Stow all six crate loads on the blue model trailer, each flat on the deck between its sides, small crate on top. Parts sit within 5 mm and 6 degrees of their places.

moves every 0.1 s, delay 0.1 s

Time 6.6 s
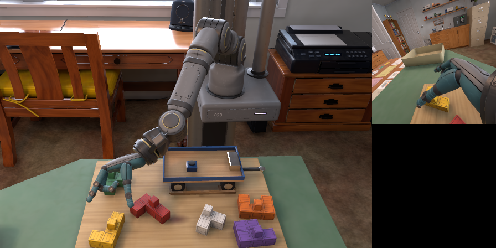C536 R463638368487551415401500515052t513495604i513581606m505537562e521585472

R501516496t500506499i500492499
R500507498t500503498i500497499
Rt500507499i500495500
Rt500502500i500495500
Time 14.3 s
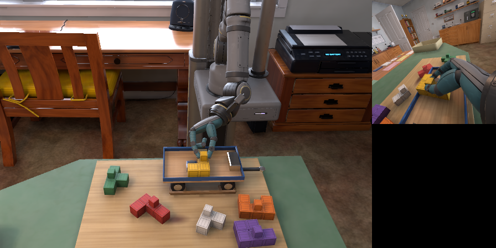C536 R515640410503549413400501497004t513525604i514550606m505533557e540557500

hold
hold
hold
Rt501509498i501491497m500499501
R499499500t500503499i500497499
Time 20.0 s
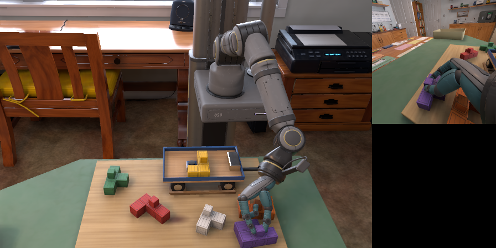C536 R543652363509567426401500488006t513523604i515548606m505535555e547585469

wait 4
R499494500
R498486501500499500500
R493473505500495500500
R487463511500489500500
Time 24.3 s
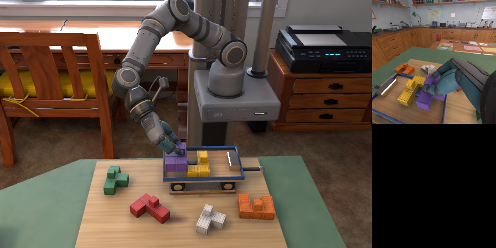C536 R500634408570571499498500400005t513523605i515548606m505534556e493580504

R500513499
R501512500
R500509500
R500507499
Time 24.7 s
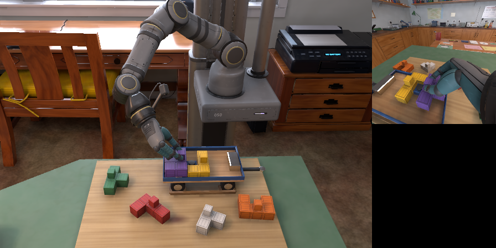C536 R500638407570571499498500400005t513523605i515548606m505534556e492582503

R500504499
hold
hold
R500500500
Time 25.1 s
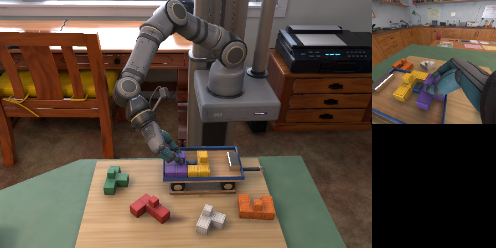C536 R500640407570571499498500400005t513523605i515548606m505534556e491582503

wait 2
Rt501507499i501493498m500499501
R500499500t499500500i500499500m500500499
Rt500499500i500501500m500501500
R500498500t500498500i500501500m500501500
R501494499i500502500
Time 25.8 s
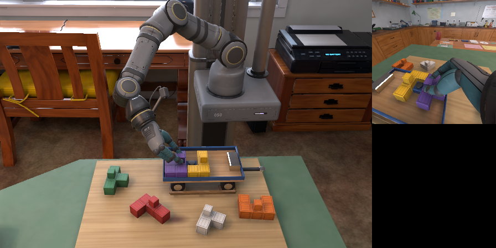C536 R500640407570571499498500400008t513521605i515550606m505534556e491582503

R500489499t501497500i500503500
R498484495500504499500t500493500i499511499m500500502
R494481491500508498500t500488500i499515499
R489487484500514496500i499514499m500501504
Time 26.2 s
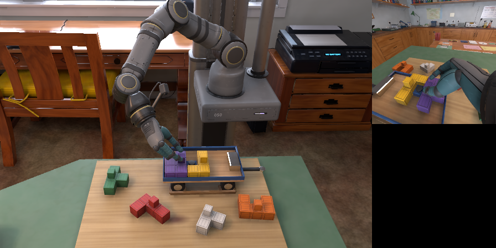C536 R499636406571571497495501400016t513517605i514556606m505534557e492581503

R485496479499518494500t500495500i499509500m500502504
R483505476498521494500t500500499
R483509475498523493500t500501500i499501500m500502502
R484512475498523494500
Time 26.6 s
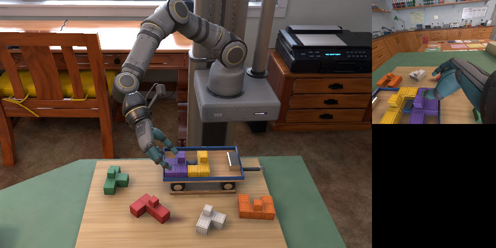C536 R494635399573566481474500403029t513511605i513568606m505536561e492581503

R484513475497523494500
R484515475496523494500
R484515476496522494500
R487515480497519495500
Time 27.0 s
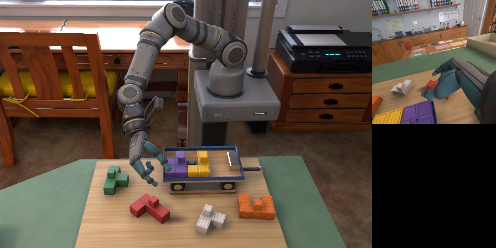C536 R488639389569559458448500414029t513511605i513568606m505537562e490585501

R490513484498515497500
R494511489498510498500
R496508494
R498504497499503500500
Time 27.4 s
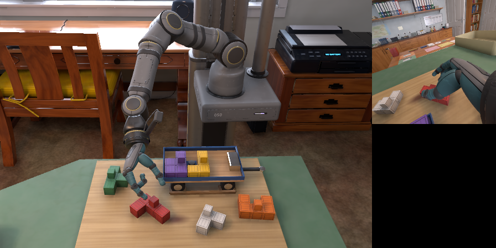C536 R484644383563555445435500424029t513511605i513568606m505537562e488590500

hold
hold
hold
R501507500t500502500i500497500
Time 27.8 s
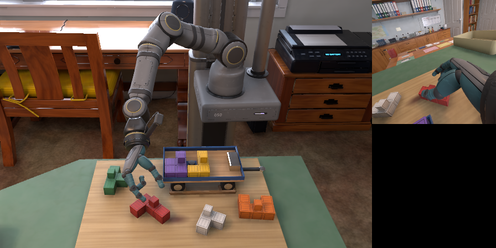C536 R484645383562555444433500426029t513511605i513568606m505537562e487591500

R501514499t500505500i500495500
R500519499i500495500
R500517500t500505500i500494500
R500513500t500505500i500494500
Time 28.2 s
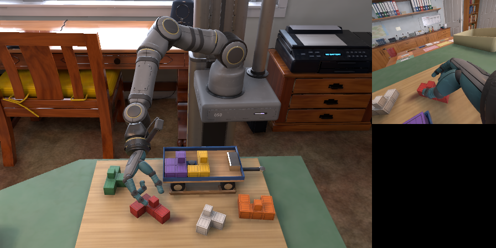C536 R484649383562555444433500426023t513515605i513563606m505537562e486594500

R500508500t500505500i500494500
R500504500t500505500i500494500
Rt500505500i500494500
Rt500506500i500494500
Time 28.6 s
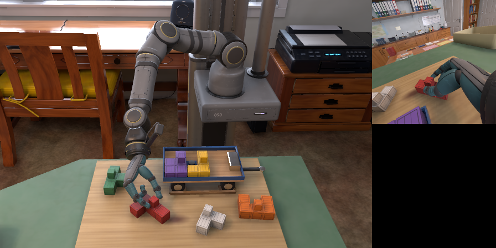C536 R484652383562555444433500426014t513520605i513556606m505537562e485597500

Rt499506500i500494500
Rt500506500i501493500
Rt500502499i500497499
Rt501506498i501493498
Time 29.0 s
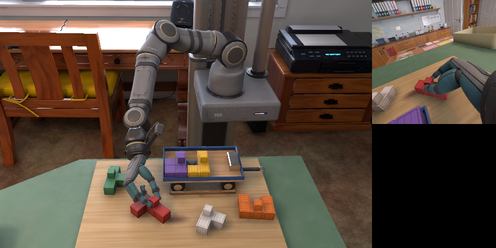C536 R484652383562555444433500426007t513524605i513552607m505537562e485597500

Rt501511496i502489495m500500497
Rt501514495i502487495
Rt501514496m500497499
Rm500497499
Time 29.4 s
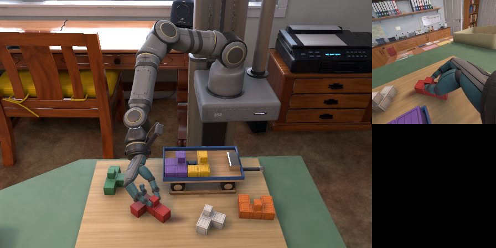C536 R484652383562555444433500426006t513525604i513550605m505537560e485597500

hold
Rm500497499
Rm500497499
hold
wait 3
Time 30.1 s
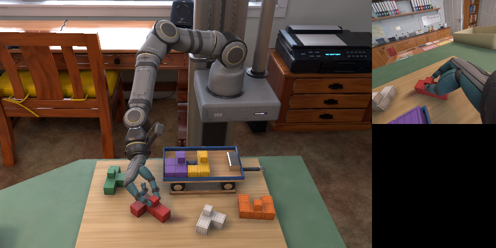C536 R484652383562555444433500426003t513525604i513550605m505532559e485597500

hold
R500494500
R500487500
R501475500
R503464502500501499500
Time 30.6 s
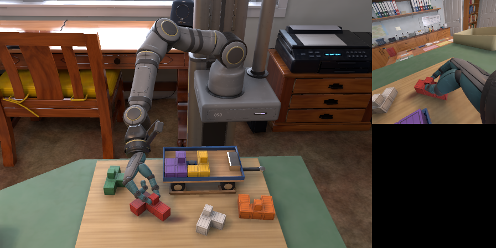C536 R484650383562555444433500426003t513525604i513550605m505532559e485596500

R511455509500506499500
R519453518500512500500
R530457527501517500500
R536464534501521500500
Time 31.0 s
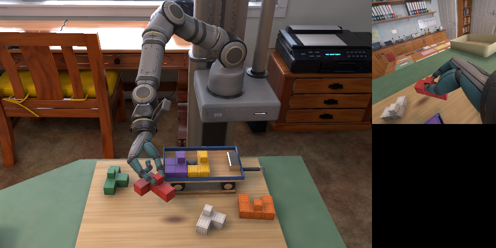C536 R488634387557554438427500432003t513525604i513550605m505532559e489584505

R542471537501523500500
R544477539501525500500e516474530
R546482540501526500500
R546488541501527500500
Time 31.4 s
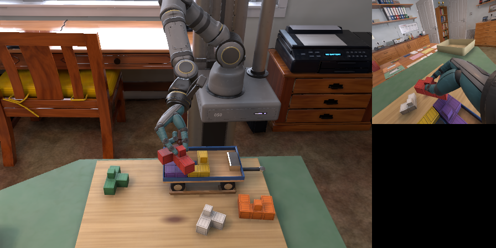C536 R502624399538555425410501456003t513525604i513550605m505532559e494573518

R547495541501527501500
R545501540501526501500
R537508532500521500500
R526513523500516500500e519491481
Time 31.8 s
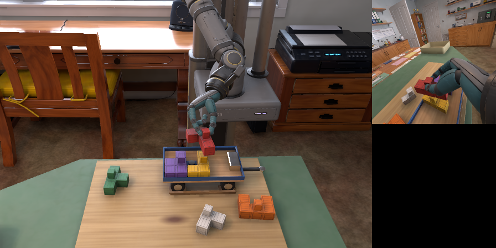C536 R517623413512556418401500486003t513525604i513550605m505532559e506563519

R515513512500509500500
R507510505
R502505501
hold
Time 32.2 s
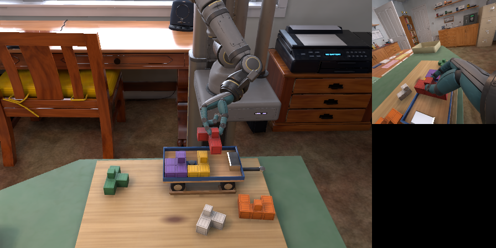C536 R522627418503556417400500497003t513525604i513550605m505532559e511560514

hold
R500500499
hold
R500501499500501500500
R500506499501501499500
R500511499503501499500
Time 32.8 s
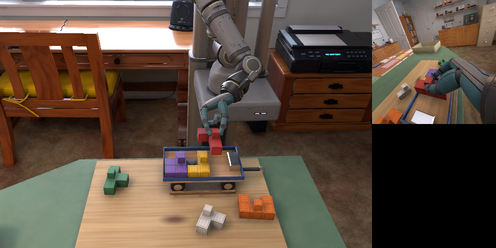C536 R522627418503556417400500497003t513525604i513550605m505532559e511560513

R500515499
R500516499
R500515500
R500513500
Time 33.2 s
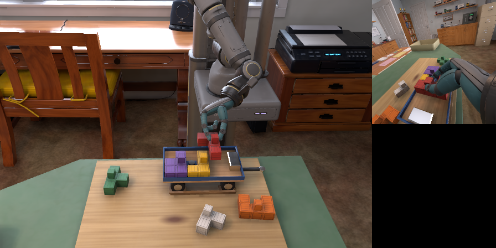C536 R522632418502558418400501498003t513525604i513550605m505532559e511561510

R499512499
R499513499
R499513499
R499512500
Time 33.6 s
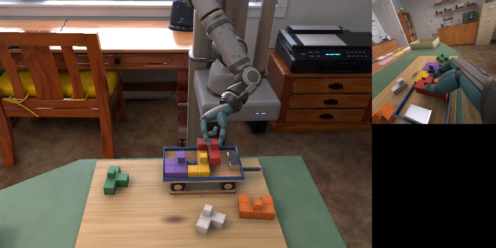C536 R522637418502558418400501498003t513525604i513550605m505532559e510563507

R499509500
R499507500
R499504500
hold
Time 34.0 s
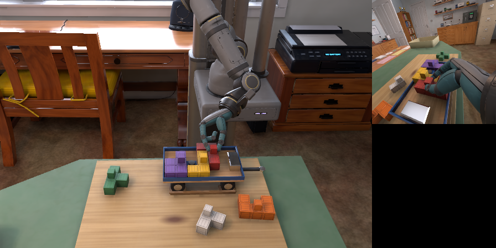C536 R522640418502558418400501498003t513525604i513550605m505532559e509564504

R500501500
hold
hold
hold
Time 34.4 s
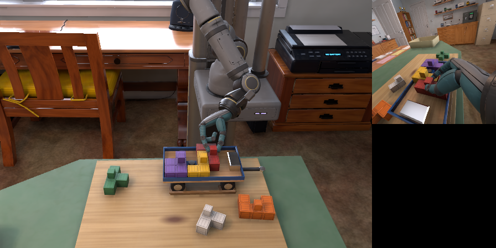C536 R522641418502558418400501498003t513525604i513550605m505532559e509565503

hold
R499500500
hold
R499501500
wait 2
R499500499t501510497i502491497m500499501
Rt500503499i500497499
R500499499t500499500i500501500m500500499
R500498499t500499500m500501499
R500495500t500498500i500502500
R498490499t500498500i500502500
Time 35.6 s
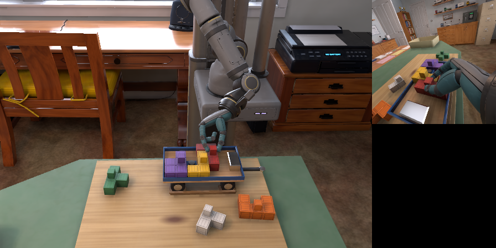C536 R522641418502558418400501498006t513523605i513552605m505532558e509565504

R490483498t500495500i500507500m500501501
R478477495501501500500t500490500i500512500m500502502
R461481493502501501500t500488500i500513500e497494525
R448489490503501501500t500492500m500503502e490501520
